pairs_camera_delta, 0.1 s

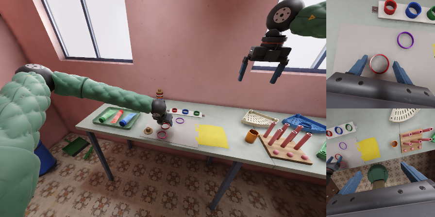R 389 -123 494, 0 84 54, 97 13 -21, 110. L 15 96 783, 20 48 85, 91 22 -34, 72. Base. Camera 542, 0 -84 -55

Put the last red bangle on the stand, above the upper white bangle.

R: position x=+0 y=+0 z=+0 rotation rx=+0.1 ry=+0.0 rz=+0.0 | L: position x=+0 y=+10 z=+7 rotation rx=+0.0 ry=+0.0 rz=+0.0 | base forward=+0 left=+0 turn_left=+0.0
